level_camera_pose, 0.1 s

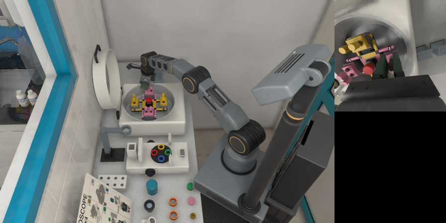R -133 1064 1146, -21 98 3, 11 -1 99, 15. Base. Camera 1228, 0 75 67, 100 0 0
R467766537479598503511499599015 B500500500

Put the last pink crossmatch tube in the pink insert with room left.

R467769537479598503511499599012
